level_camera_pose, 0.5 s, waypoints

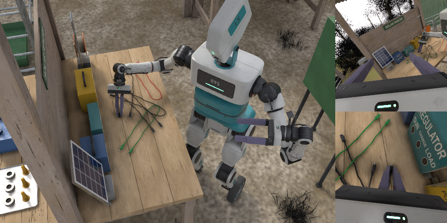R -284 1574 1371, -3 81 -58, -100 -1 5, 12. L 293 1168 927, -97 11 20, 22 32 92, 128. Base. Camera 1592, 0 75 66, 100 0 0
R429894593497581442400499505012 L573792482403511520522532592128 B500500500

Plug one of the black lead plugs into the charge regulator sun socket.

R429887589495581441400499508000
